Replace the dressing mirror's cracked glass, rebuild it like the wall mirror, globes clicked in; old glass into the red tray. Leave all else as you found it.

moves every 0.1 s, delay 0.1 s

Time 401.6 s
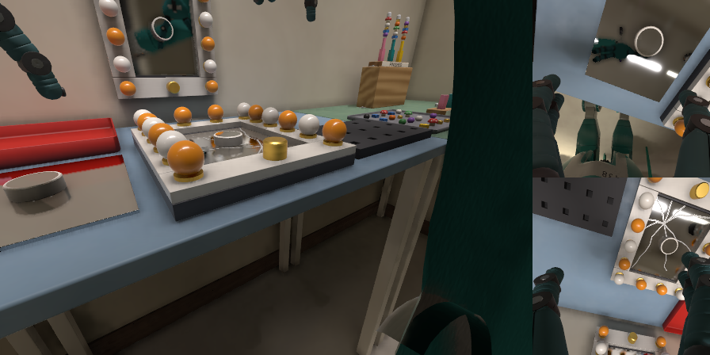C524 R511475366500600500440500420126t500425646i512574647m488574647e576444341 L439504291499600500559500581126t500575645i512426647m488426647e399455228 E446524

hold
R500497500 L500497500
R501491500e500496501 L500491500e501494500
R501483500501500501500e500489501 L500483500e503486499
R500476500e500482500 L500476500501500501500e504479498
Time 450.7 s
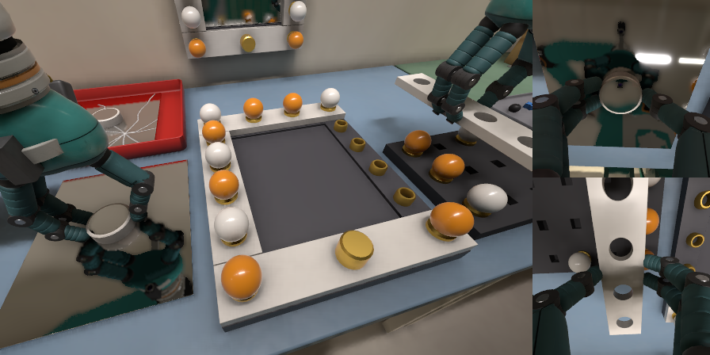C545 R566539317500600501404501474042t500471645i512530646m488530646e624476271 L454558286500600500597500526040t500529645i512472646m488472646e387478259 E491546

L503465501t500468487i500525492m500526492
L507457501501500498500m500526491
L519456503
L531463504501500498500
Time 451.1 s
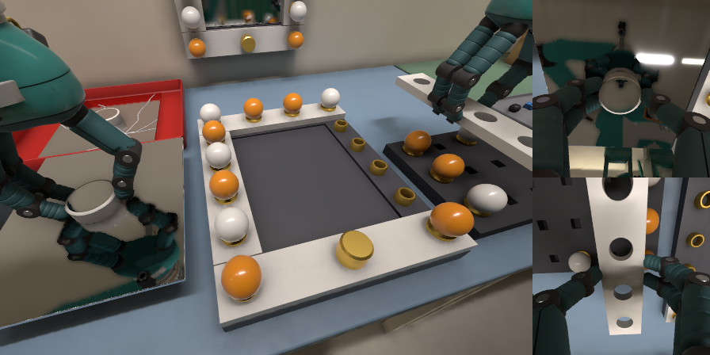C545 R566539318500600501404501474042t500471645i512530646m488530646e624476271 L455545287501600501597499526039t500528645i512473646m488472646e387471260 E491546

L543476505501501497500
L549487507501500497500
L552495507501500497500
L553498508502500497500e542504525
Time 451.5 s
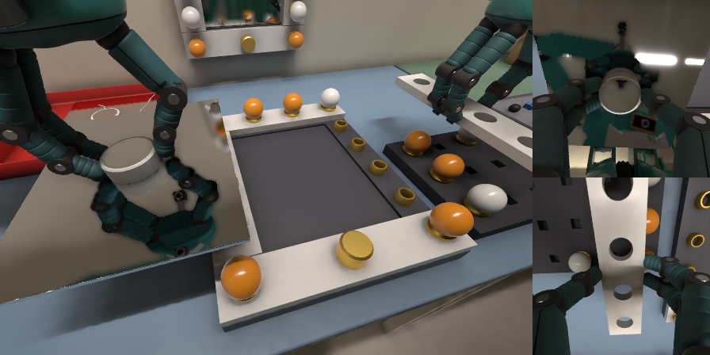C545 R566539317500600501404501474042t500471645i512530646m488530646e624476271 L475534290505600503596495526039t500528645i512473646m488472646e402470272 E491546

L552499510502500497500e543503522
L550499514502500497500e543503518
L548499520502500497500
L545501525502501497500
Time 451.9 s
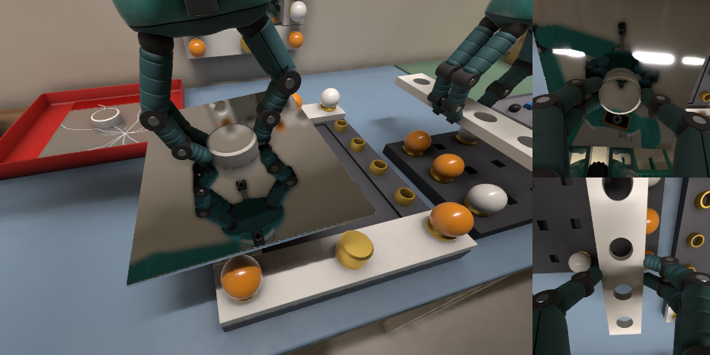C545 R566539318500600501404501474042t500471645i512530646m488530646e624476271 L494534294508600505596491526039t500528645i512473646m488472646e416471279 E491546

L539509528501501497500
L531519527501500497500
L518524518502500497500
L507523508
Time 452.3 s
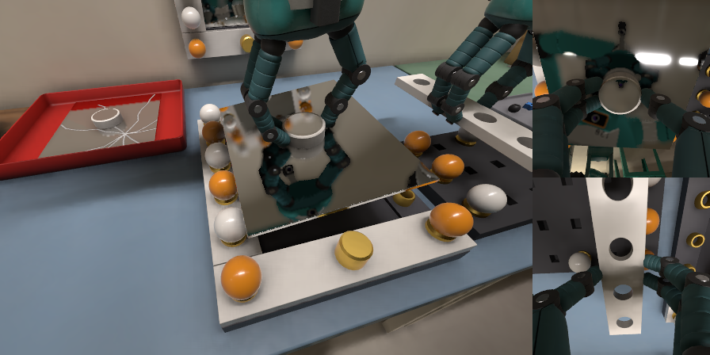C545 R566539317500600501404501474042t500471645i512530646m488530646e624476271 L511538305512599506596487525039t500528645i512473646m488472646e432475282 E491546

L501513502
L499504500
hold
hold
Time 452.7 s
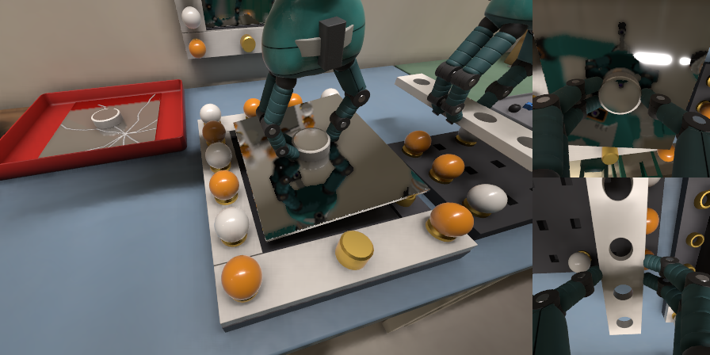C545 R566539318500600501404501474042t500471645i512530646m488530646e624476271 L513544307514599508596485524039t500528645i512473646m488472646e434478282 E491546

L500506501500499499500
L500512501
L499512500500499500500
L500507499
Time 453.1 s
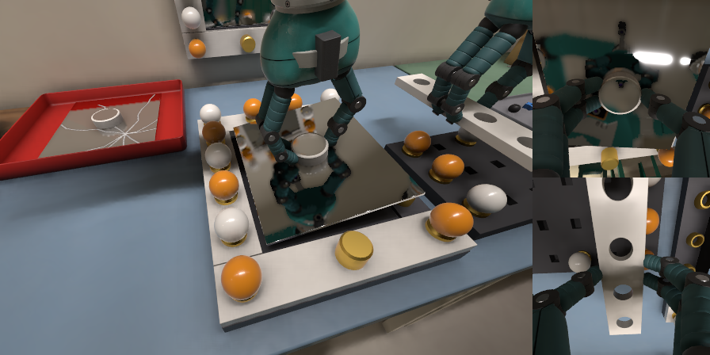C545 R566539318500600501404501474042t500471645i512530646m488530646e624476271 L513548308514599508595484525039t500528645i512473646m488472646e434480282 E491546

L500503497
L500501496500500499500
L500502498498500499500
L499503500497500499500
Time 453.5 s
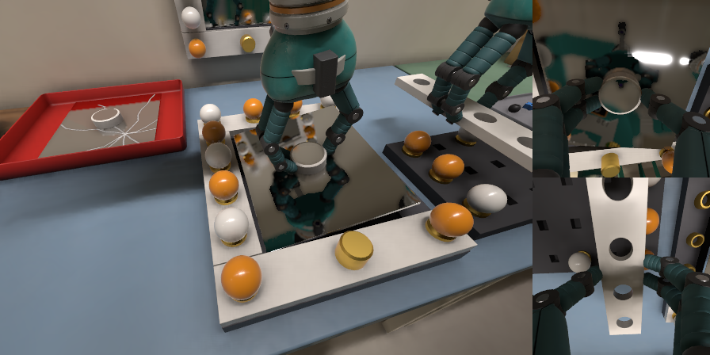C545 R566539318500600501404501474042t500471645i512530646m488530646e624476271 L513550307515599508595484526039t500528645i512473646m488472646e434482281 E491546

L499502500
L499500500499500500500
hold
hold
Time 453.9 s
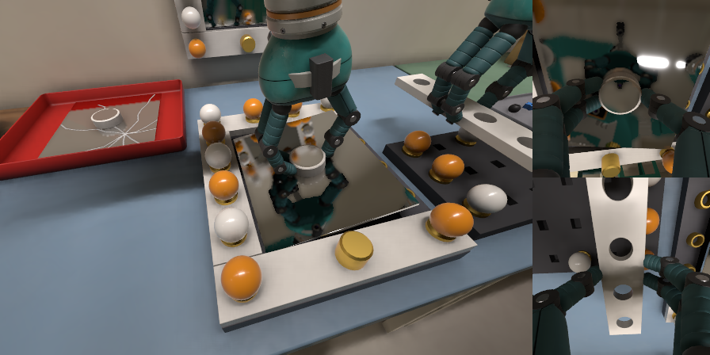C545 R566539318500600501404501474042t500471645i512530646m488530646e624476271 L513551307515599505595484526039t500528645i512473646m488472646e434482281 E491546

L498500500500500501500
L497502500499500502500
L496503500499500504500
L496503500499500505500
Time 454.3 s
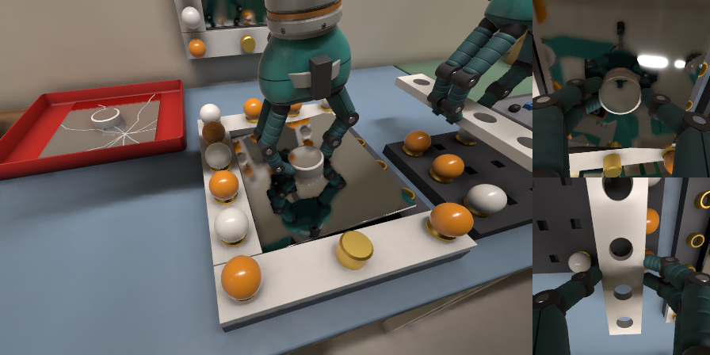C545 R566539317500600501404501474042t500471645i512530646m488530646e624476271 L512551307513599504595486526039t500528645i512473646m488472646e435482281 E491546

L496504499499500506500
L497504499498500506500
L499504500498500506500
L501504500499500505500
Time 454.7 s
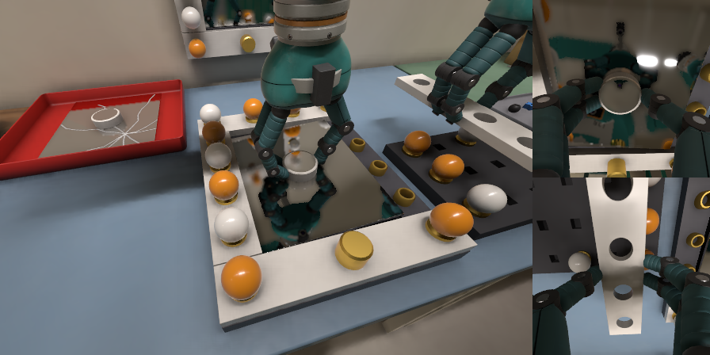C545 R566539317500600501404501474042t500471645i512530646m488530646e624476271 L511553306504600502596495527039t500529645i512473646m488472646e439482282 E491546

L501503500500500503500
L500500500500500501500
hold
hold
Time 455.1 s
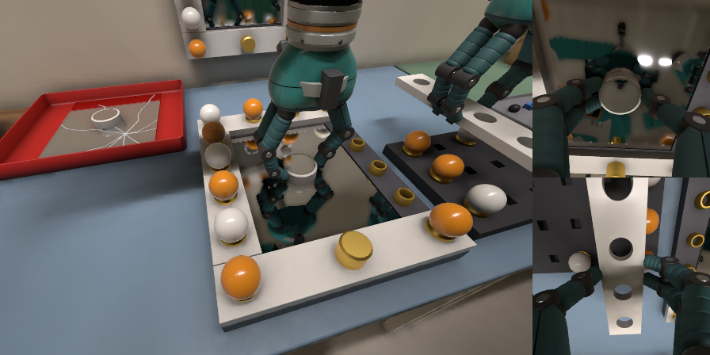C545 R566539318500600501404501474042t500471645i512530646m488530646e624476271 L511554307499600501596501527039t500528645i512473646m488472646e442481282 E491546

L500501500t500483495i500513497m500513497
Lt500501500i500501500m500501500
Lt500502500i500499500m500499500
Lt500503500i500497500m500497500
Lt500503500i500496500m500496500
L500499500t500507500i500491500m500492500
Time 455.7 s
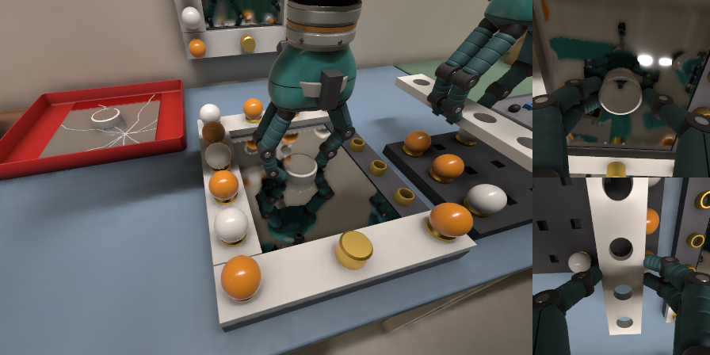C545 R566539317500600500404501474042t500471645i512530646m488530646e624476271 L511555307499600501596501527045t500532645i512470646m488469646e442482282 E491546

L500490500t500509500i500488500m500489500
L500480500i500491500m500492500
L498469500
L495463499i500499500m500499500
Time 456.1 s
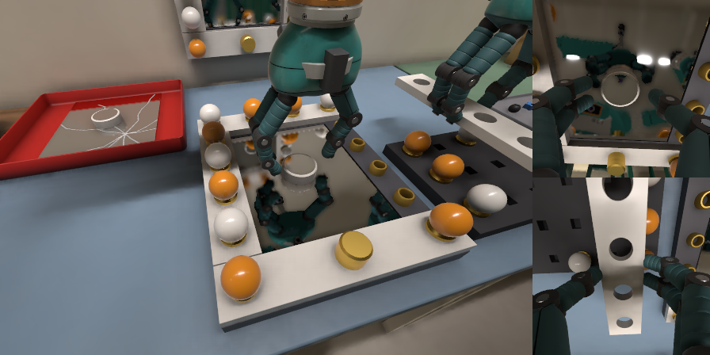C545 R566539318500600501404501474042t500471645i512530646m488530646e624476271 L511547306499600501596500527063t500540645i512460647m488460646e441477283 E491546

L489459499
R498500500 L482460497
R489500498 L473464496
R478500496e490504512 L466470495
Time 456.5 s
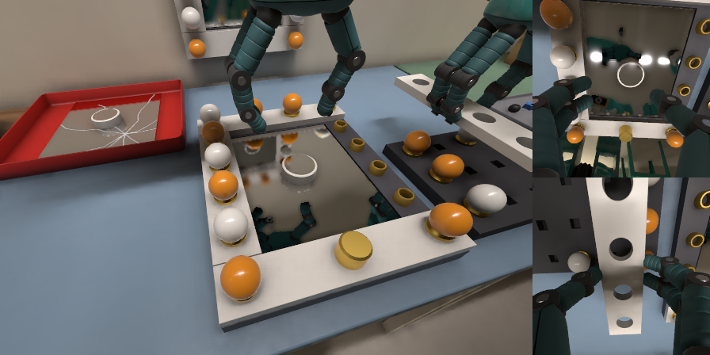C545 R564539317500600501404500474042t500471645i512530646m488530646e623477272 L503530305500600501596500527064t500541645i512460646m488460646e432468283 E491546

R464500494 L460477494
R452501493500500501500 L459482493
R449507493 L466486495
R454515493499500501500 L476492496
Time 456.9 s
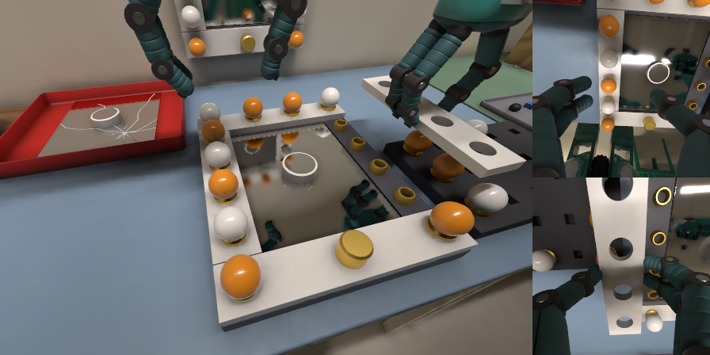C545 R548539315500600501404500474042t500471645i512530646m488530646e617480278 L489522303500600501596500527064t500541645i512460646m488460646e419464281 E491546

R470521495 L488496498
R486522498
R496514499t500529490m500473490 L501500500
R500505499
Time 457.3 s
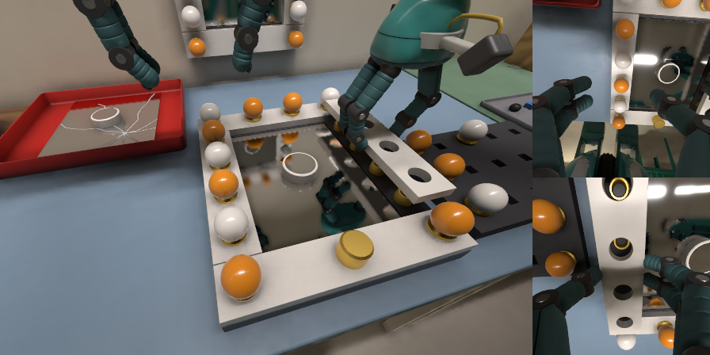C545 R537547313499600500404499474042t500471645i512530646m488530646e607488284 L484520302500600501596500527064t500541645i512460646m488460646e413462278 E491546

hold
hold
R500506500
R499511500500500499500
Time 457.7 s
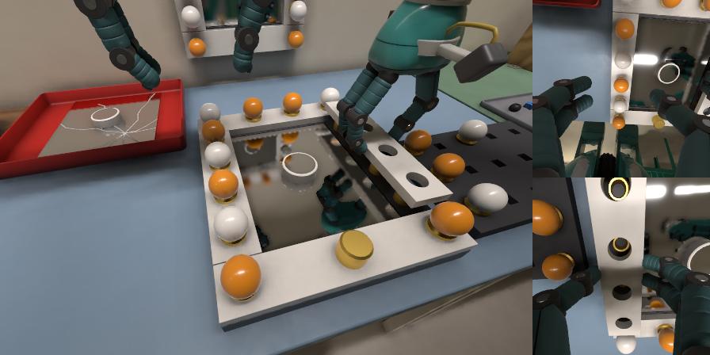C545 R537548313499600500404499474042t500470645i512529646m488529646e607489284 L484520302499600501596500527064t500541645i512460646m488460646e414462279 E491546

R499510501
R499504502
R499503501
R500504500t500531489m500475492
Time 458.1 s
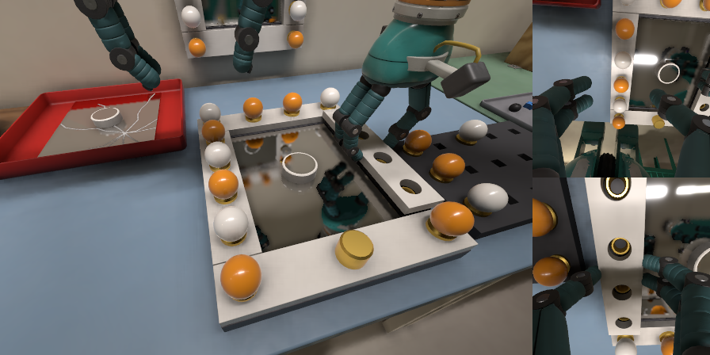C545 R537552313500600500404500474042t500470645i512529646m488529646e606490284 L484520302499600501596500527064t500541645i512460646m488460646e414462279 E491546

R501507500
R500507500
R500504500
hold
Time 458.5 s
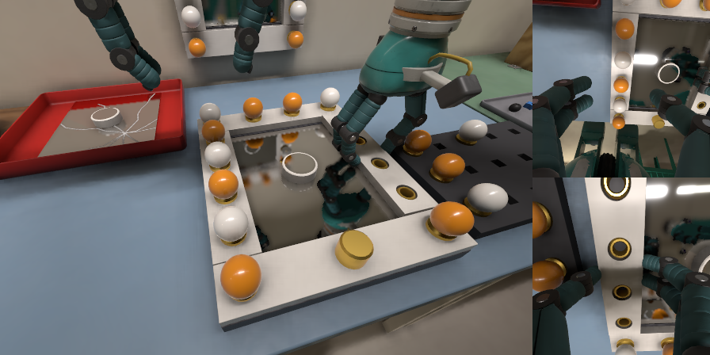C545 R537554313500600500404500474042t500470645i512529646m488529646e606492283 L484520302499600501596500527064t500541645i512460646m488460646e414462279 E491546

hold
Rt500517496i500487497m500487497
Rt500499500i500499500m500499500
Rt500498500i500501500m500501500
Rt500497500i500503500m500503500
Rt500497500i500503500m500503500
R501498500t500492500i500508500m500508500
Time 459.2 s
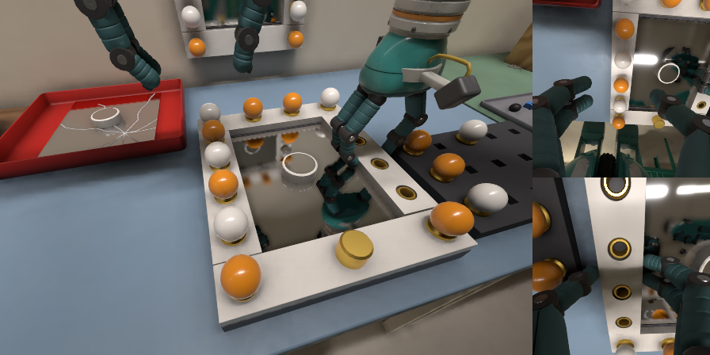C545 R537554313500600500404500474048t500467646i512531646m488531646e606492283 L484520302499600501596500527064t500541645i512460646m488460646e414462279 E491546

R500490500
R500481500t500501500i500501501m500501501
R500477500t500512498i500492499m500491499
R499476500t500503500i500497501m500497501
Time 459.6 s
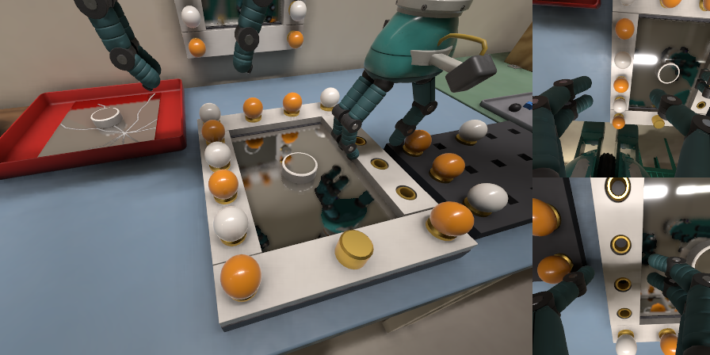C545 R537549313500600500404500474057t500462646i512537646m488537646e606490284 L484520302499600501596500527064t500541645i512460646m488460646e414462279 E491546

R500477500t500502500i500498500m500498500
R503478501t500513497i500490498m500490498
R510483502t500501500i500498500m500498500
R517491504
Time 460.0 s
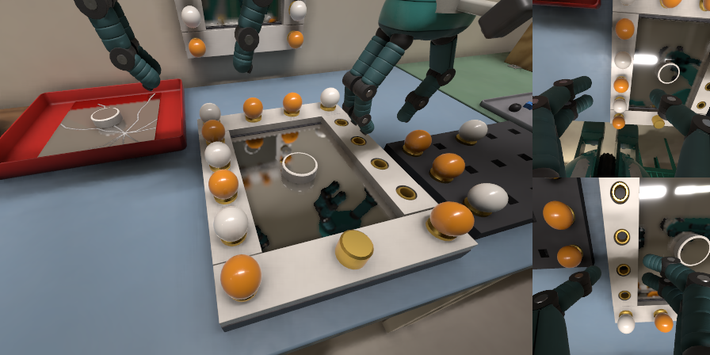C545 R538539313500600500404500474039t500473644i512529646m488528646e607485285 L484520302499600501596500527064t500541645i512460646m488460646e414462279 E491546

R522496505m500504501
R523499505
R523500505
R522501506
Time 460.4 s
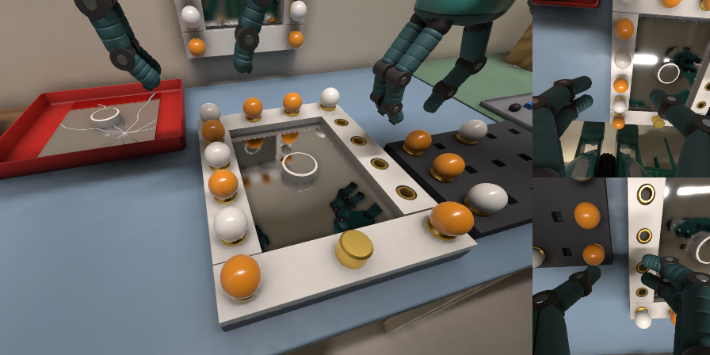C545 R547537315500600500404500474045t500468645i512530646m488530646e613482281 L484520302499600501596500527064t500541645i512460646m488460646e414462279 E491546

R522503506
R520505505
R514512503
R506518501e503502496
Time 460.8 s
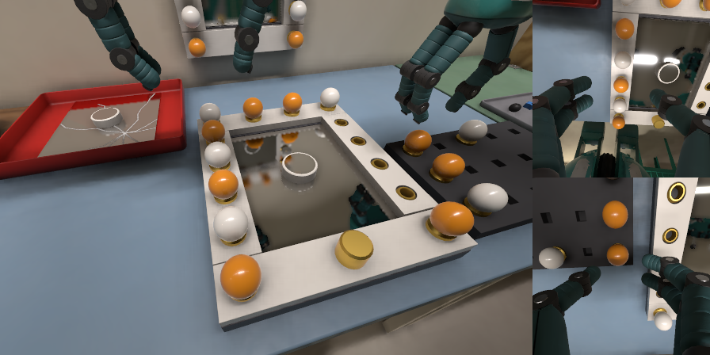C545 R556539318500600500404500474046t500468645i512531646m488531646e618480277 L484520302499600501596500527064t500541645i512460646m488460646e414462279 E491546

R501514500e500502499
hold
hold
hold
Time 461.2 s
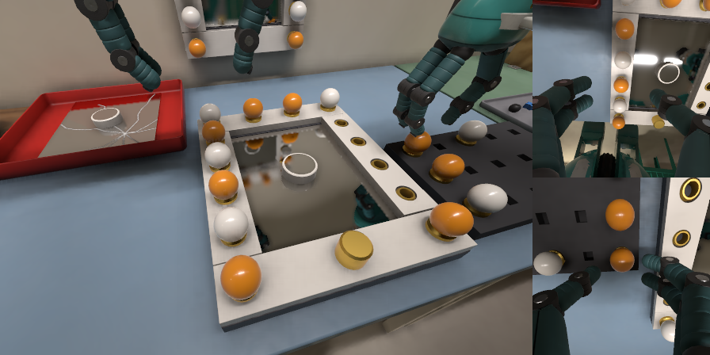C545 R557544318500600500404500474046t500468645i512531646m488531646e619481276 L484521302499600501596500527064t500541645i512460646m488460646e414462278 E491546

R501508500
R501515501501499499500t500503500i500497500m500497500
R501518500t500508499i500494499m500494499
R500515501t500503500i500497500m500497500
